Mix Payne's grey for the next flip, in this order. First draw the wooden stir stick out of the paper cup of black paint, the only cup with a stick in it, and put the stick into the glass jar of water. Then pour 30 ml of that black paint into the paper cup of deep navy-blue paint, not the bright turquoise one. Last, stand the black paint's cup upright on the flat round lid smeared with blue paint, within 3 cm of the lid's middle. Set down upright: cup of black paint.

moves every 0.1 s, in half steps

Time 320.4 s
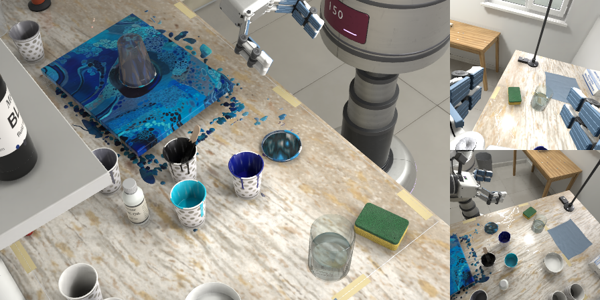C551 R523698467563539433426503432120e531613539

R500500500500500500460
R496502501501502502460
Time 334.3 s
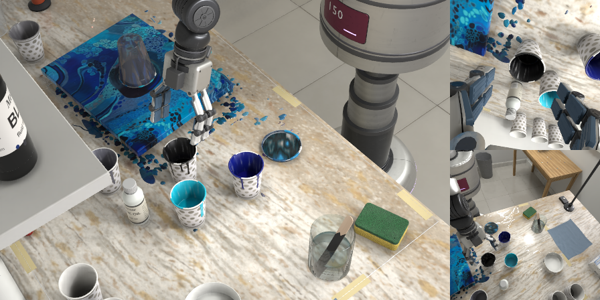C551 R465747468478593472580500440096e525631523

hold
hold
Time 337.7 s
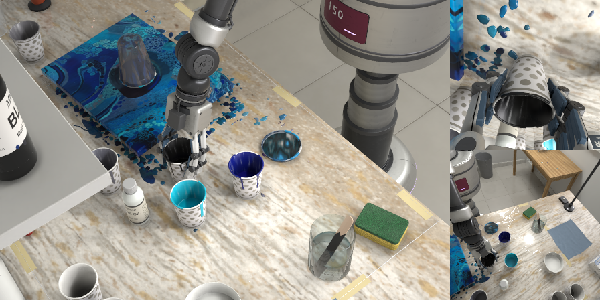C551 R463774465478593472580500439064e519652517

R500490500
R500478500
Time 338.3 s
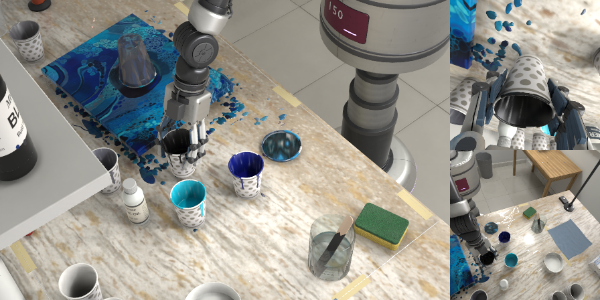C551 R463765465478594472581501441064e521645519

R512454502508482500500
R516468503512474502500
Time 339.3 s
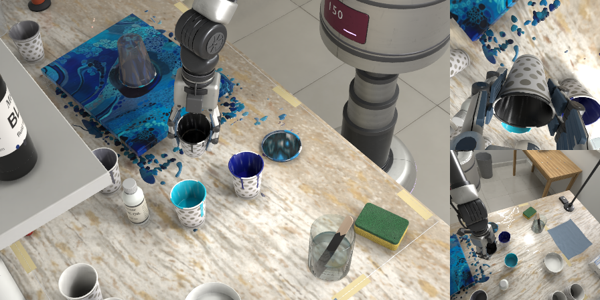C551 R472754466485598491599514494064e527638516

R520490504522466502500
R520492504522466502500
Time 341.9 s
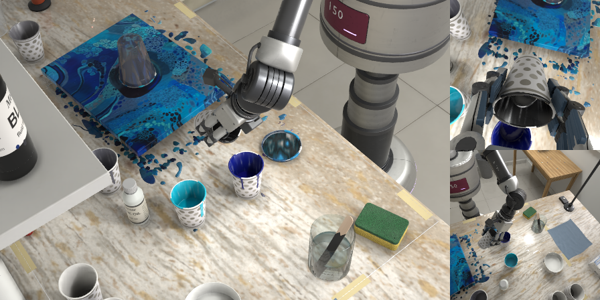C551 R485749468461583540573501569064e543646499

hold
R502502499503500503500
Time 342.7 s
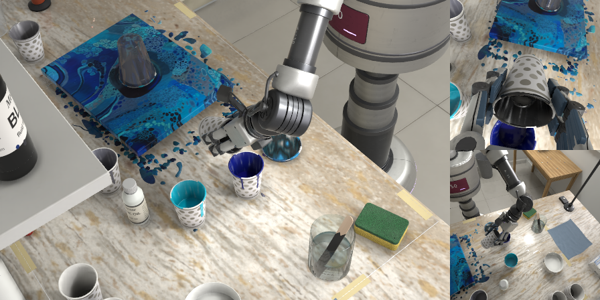C551 R488754465453573549573501568064e547658493

R510508488518498516500
R504502493516498515500
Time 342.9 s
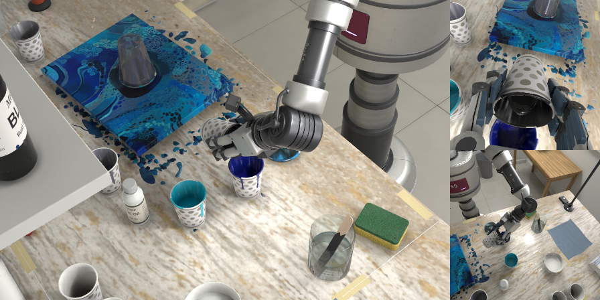C551 R489755464449567554573501569064e550664491

R503500497516500515500
R503496497514500515500
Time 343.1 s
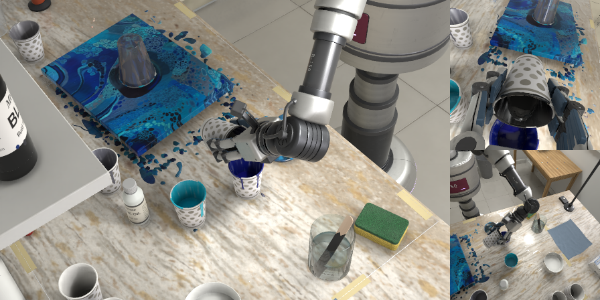C551 R490755464445561557573501569064e551669489

R503494497513500512500
R502494499511500512500
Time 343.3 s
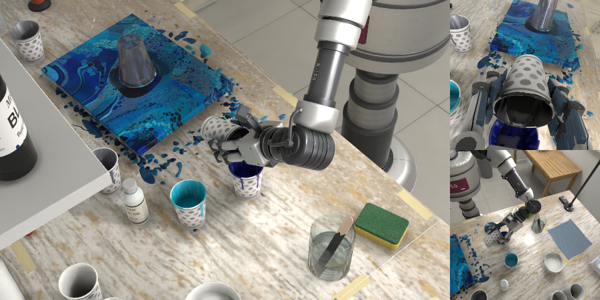C551 R490754463443556560572501569064e552673489

R502496501512500510500
R502496499508500507500
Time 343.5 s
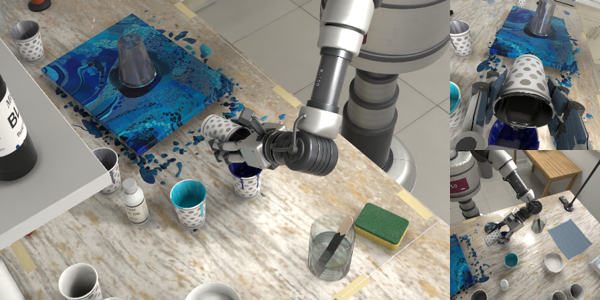C551 R490754463441551562573501569064e553677488

R501496498505500506500
hold
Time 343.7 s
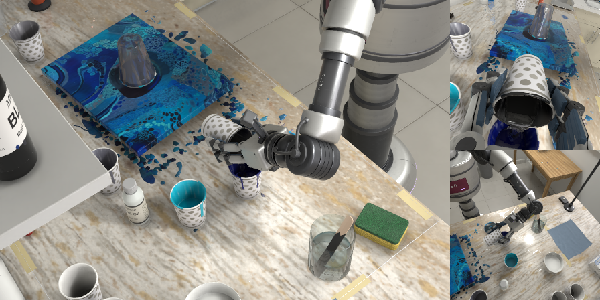C551 R490753463440549563573501569064e554679488

hold
hold
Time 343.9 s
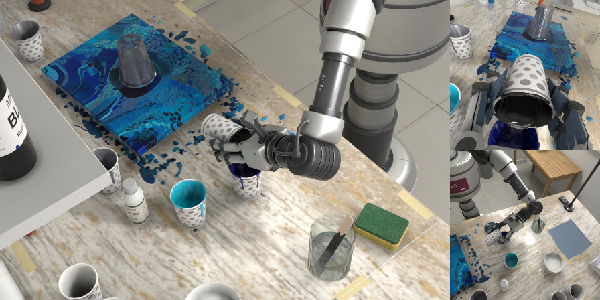C551 R490753463439549563573501569064e554679488

hold
hold
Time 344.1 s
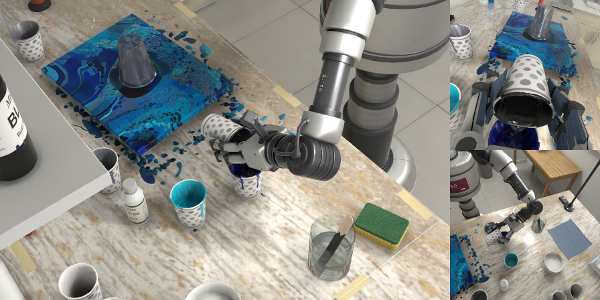C551 R490753463440549563573501569064e554679488

hold
hold
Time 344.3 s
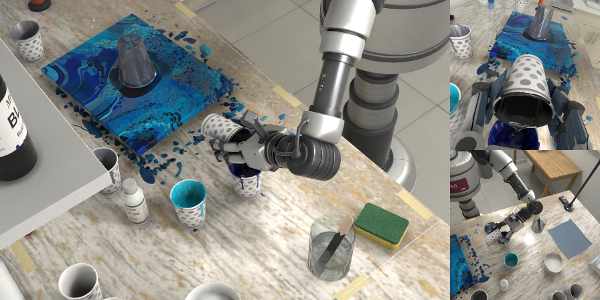C551 R490753463440549563573501569064e554679488

hold
hold
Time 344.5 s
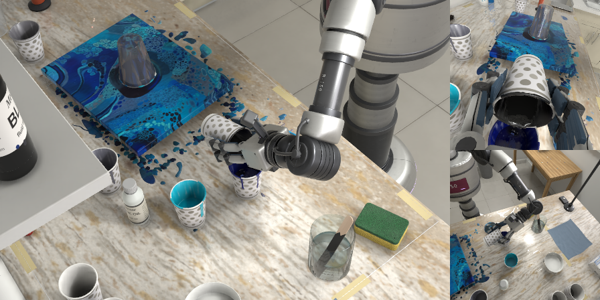C551 R490753463440549563573501569064e554679488

hold
hold
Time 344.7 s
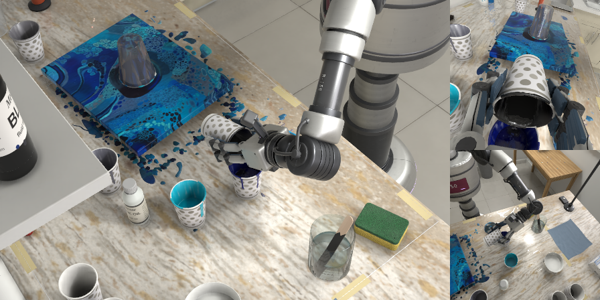C551 R490753463440549563573501569064e554679488

hold
hold
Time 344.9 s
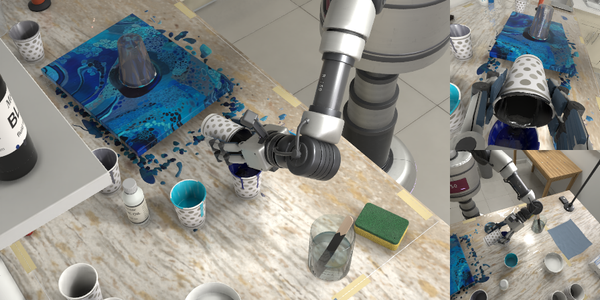C551 R490753463440549563573501569064e554679488

hold
hold
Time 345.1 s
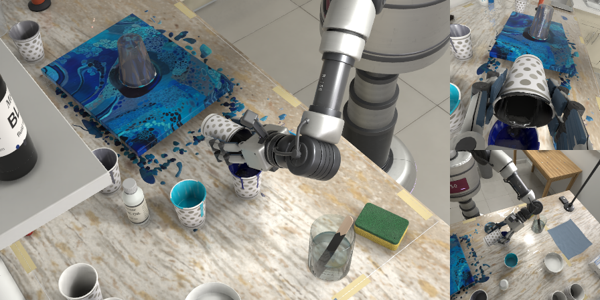C551 R490753463440549563573501569064e554679488

hold
hold
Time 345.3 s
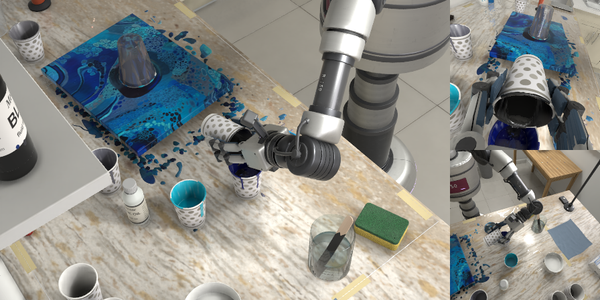C551 R490753463440549563573501569064e554679488

hold
hold
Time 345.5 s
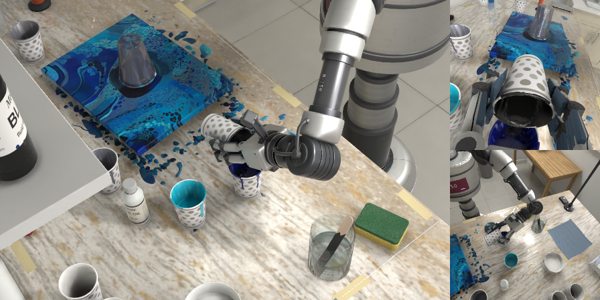C551 R490753463440549563573501569064e554679488

hold
hold
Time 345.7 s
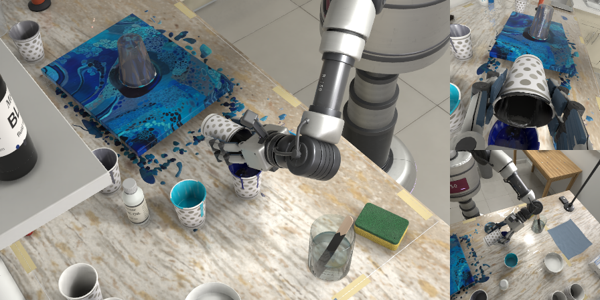C551 R490753463440549563573501569064e554679488

hold
hold
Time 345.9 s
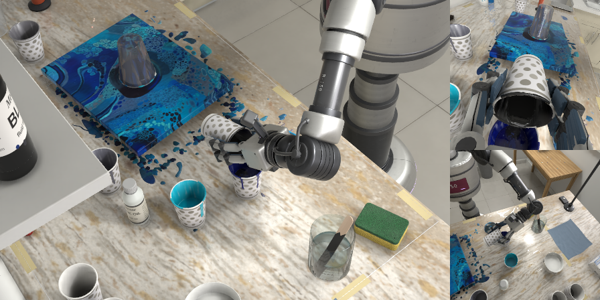C551 R490753463440549563573501569064e554679488

hold
hold
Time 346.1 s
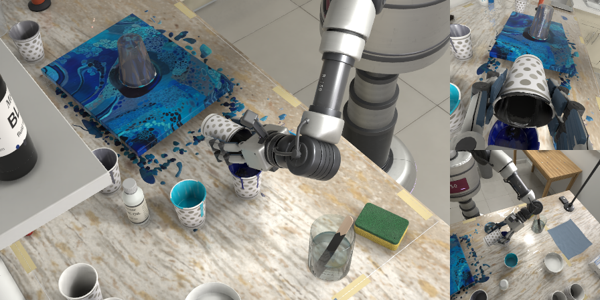C551 R490753463440549563573501569064e554679488

hold
hold
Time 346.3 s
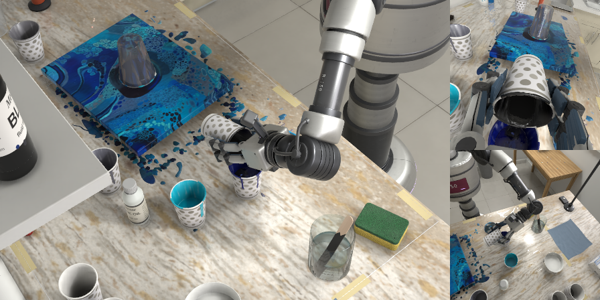C551 R490753463440549563573501569063e554679488

hold
R500500500501500498500
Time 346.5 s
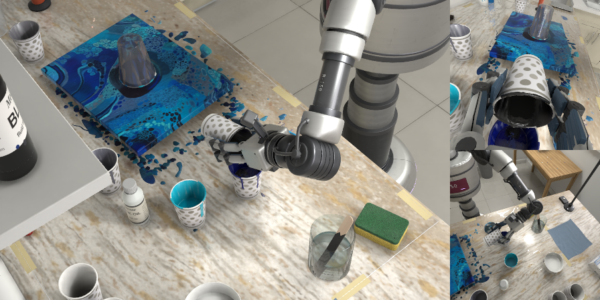C551 R490753463440549563573501569063e554679488

R500502500499500498500
R499504502495500494500
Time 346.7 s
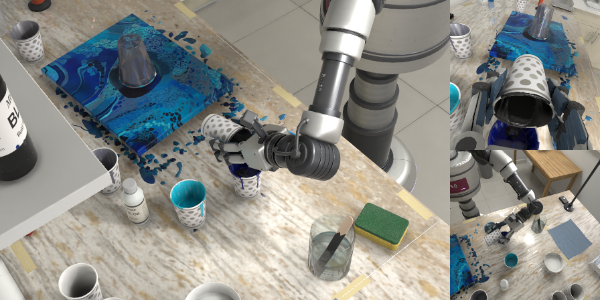C551 R490753463440549563573500569063e554679488

R498504501490500491500
R497504503485500487500
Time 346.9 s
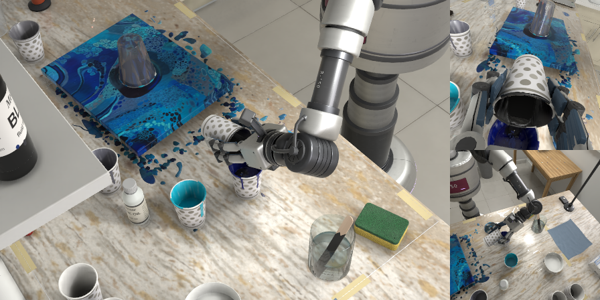C551 R490754463441553561572500569063e553676488

R497506503482500484500
R496504505479500481500
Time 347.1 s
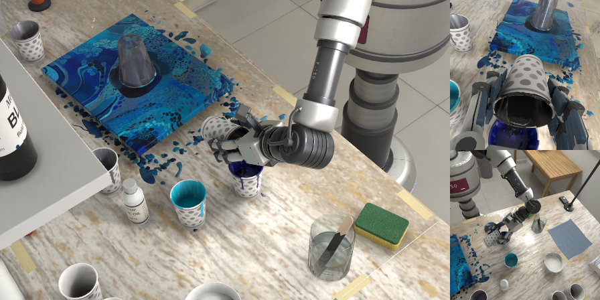C551 R490755464444559558572501569063e552670489

R497498503479500479500
R497490503479500479500
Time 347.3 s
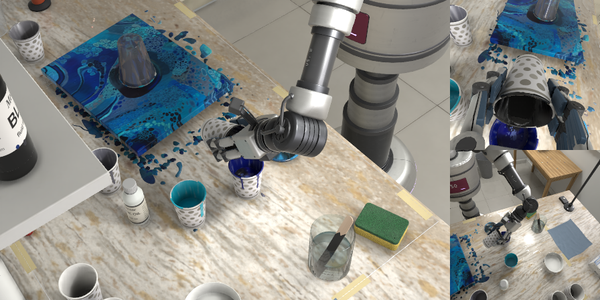C551 R489755464449567553572501569063e550663491

R497486503479500481500
R497482503480500482500
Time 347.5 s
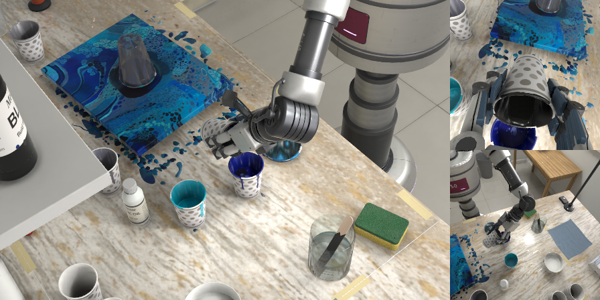C551 R489753464453574548572501569063e548657493

R496480505484500485500
R497482503489500488500
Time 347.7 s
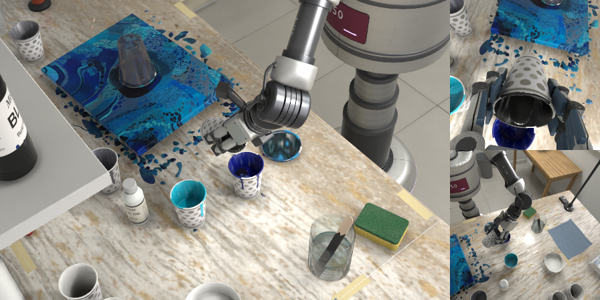C551 R489751465458580543572501569063e546651495

R498488501493502494500
R500494500
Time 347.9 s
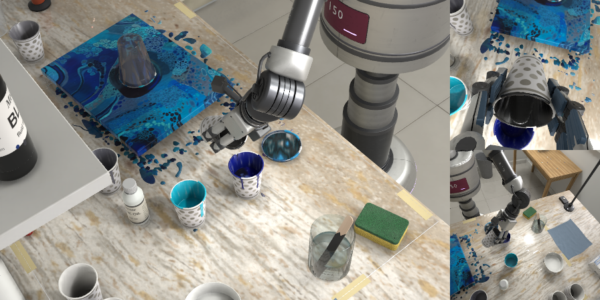C551 R488750465460582541573501569063e545649497

hold
hold
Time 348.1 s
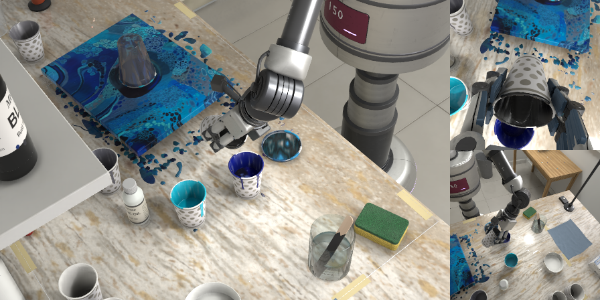C551 R488750465460582541573501568063e545648497

hold
hold
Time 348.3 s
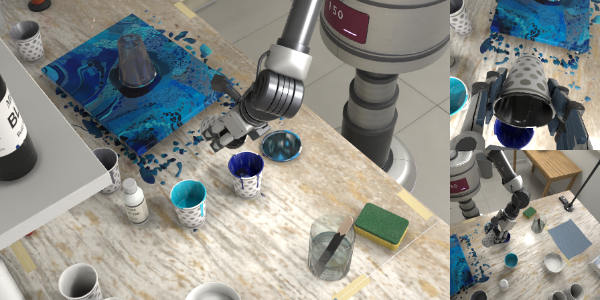C551 R488750465460582541573501568063e545648497

hold
hold
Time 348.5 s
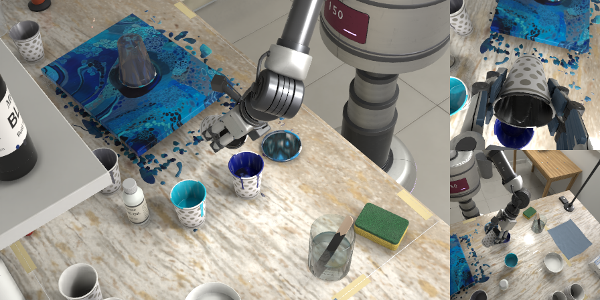C551 R488750465460582541573501568063e545648497

hold
hold
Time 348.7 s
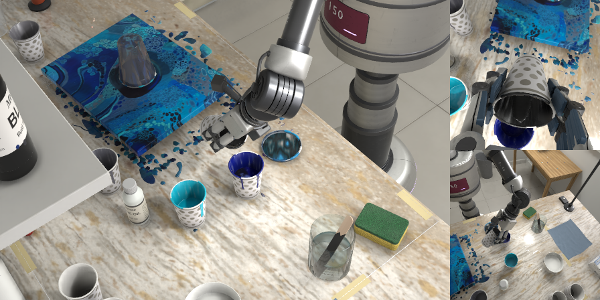C551 R488750465460582541573501568063e545648497

hold
hold
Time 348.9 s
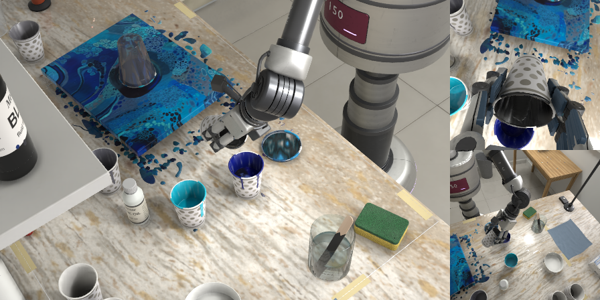C551 R488750465460582541573501568063e545648497

hold
hold
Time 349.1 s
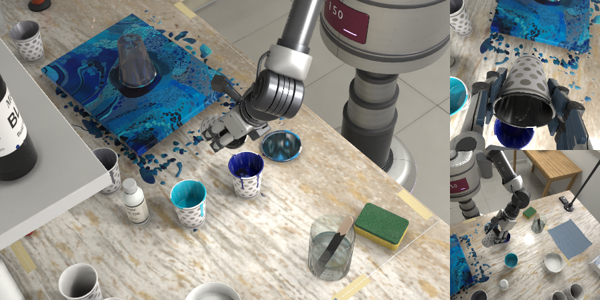C551 R488750465460582541573501568063e545648497

R500498500497498497500
R498494501493500494500
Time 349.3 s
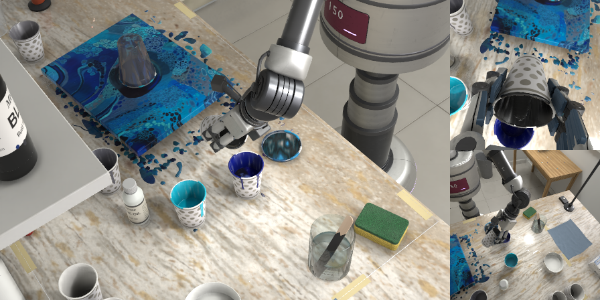C551 R489750465460582541573501569063e545648497

R496490505488502490500
R498490508485504487500
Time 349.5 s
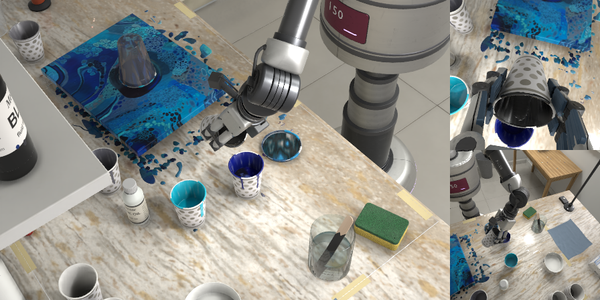C551 R488749465463585538573501568063e544645498

R501490511479506487500
R505490510475512486500
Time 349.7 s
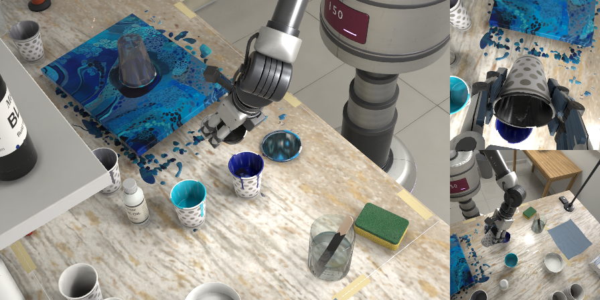C551 R488748466468589533574502567063e543641501

R511494512472518490500
R517500513473522492500
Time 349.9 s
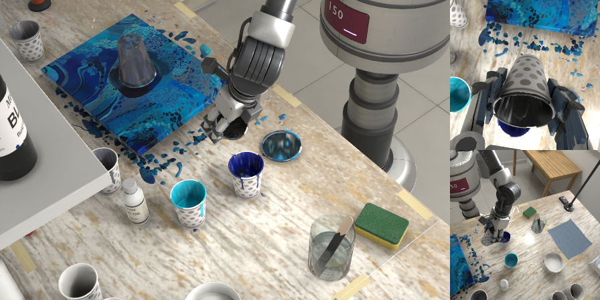C551 R489747467473593525578506562063e542636505

R523506515475526494500
R525506514474530496500
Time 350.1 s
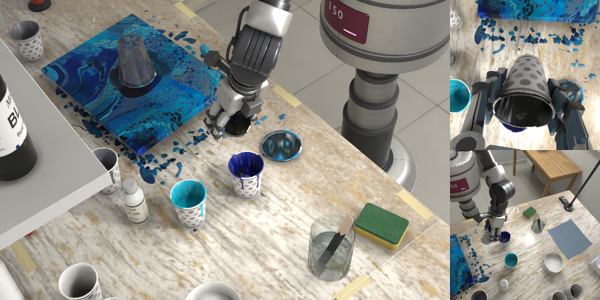C551 R491748469477595519583510554063e541632507

R525506514474532496500
R527506514476534497500
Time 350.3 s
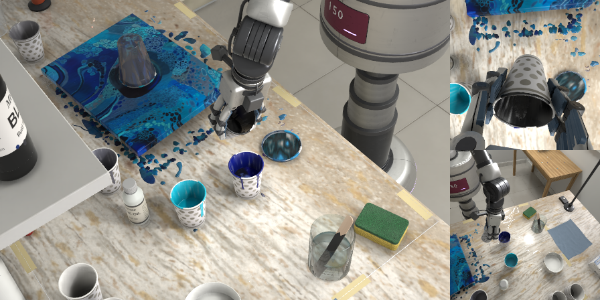C551 R494749470479597512589513543063e541629510

R525508514476534495500
R525508514478532496500
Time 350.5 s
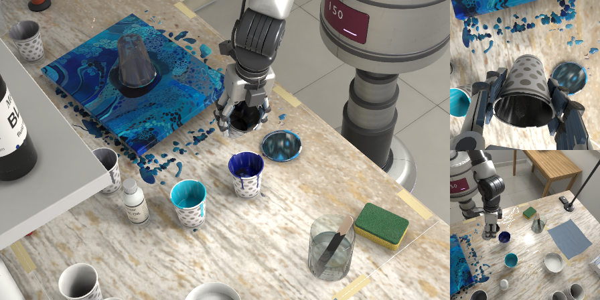C551 R497749472482598507594515531063e541626512

R523506513478532498500
R525506514478534498500
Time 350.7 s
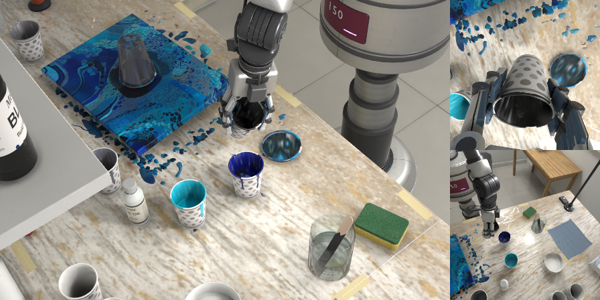C551 R499750473483599501597516520063e542624514

R525506514478536498500
R525508514478534496500
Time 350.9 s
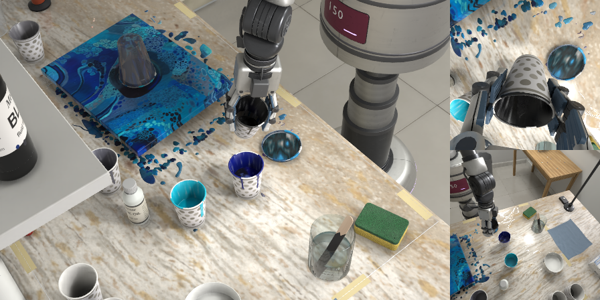C551 R501751474484599495598517506063e542621516

R525508514480534496500
R525508514480534496500
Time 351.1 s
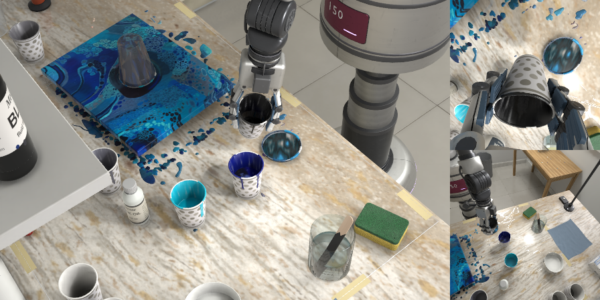C551 R504752476484598490599515493063e542620517

R525506514480536496500
R525506514480536496500
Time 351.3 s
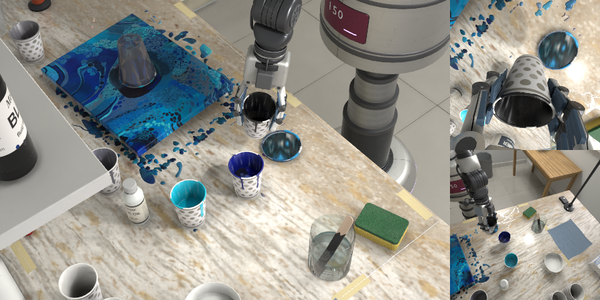C551 R506752477483597485597513479063e543618518

R525508516482536497500
R527508514482536497500
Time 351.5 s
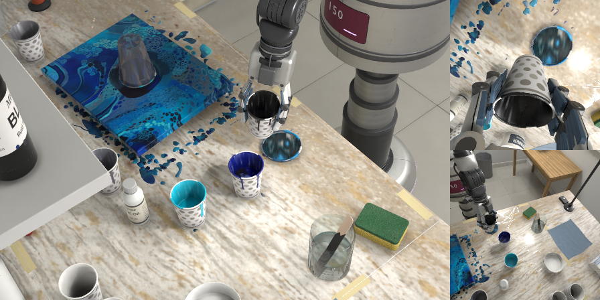C551 R509753478482596480594510467063e543617519

R529510515482534497500
R529512515484532497500
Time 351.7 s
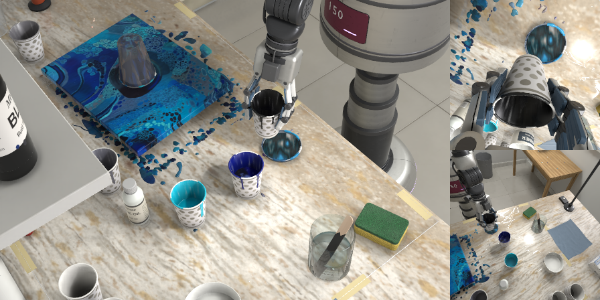C551 R511754480481595476589506455063e544617520

R526520516488528498500
R527526514490522497500
